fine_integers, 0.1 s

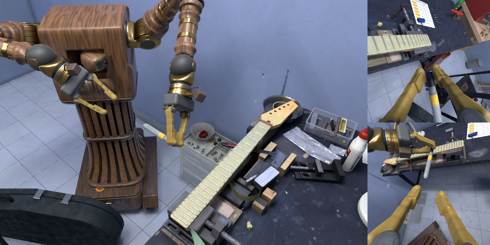R 497 128 225, 28 77 -58, 59 -61 -53, 32. L 619 315 182, 77 -16 -62, 42 -61 67, 14. Camera 1159 289 731, -74 7 -67, 8 100 1
49733,12756,22500,-21966,-5790,-6649,3212,61852,31498,18206,22423,9843,9643,1393

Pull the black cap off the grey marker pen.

52009,14299,20396,-22203,-4398,-5315,3212,62333,26414,17796,21815,9330,8277,0
